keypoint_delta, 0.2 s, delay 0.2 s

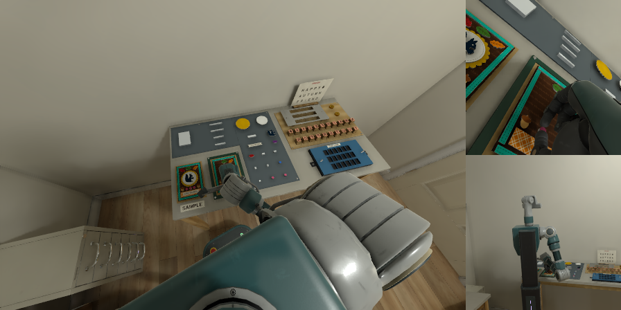R -31 651 240, 0 100 1, -22 -1 98, 0, tips 18 34 107, 19 55 109, 7 44 68, -10 41 61, -21 40 55. Base. Head -28 60. Camera 667, 0 87 49, 100 0 0

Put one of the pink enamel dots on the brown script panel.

R495511500500500503502500494t500503498i500496498m500500501r500500500l500500501 B500500500
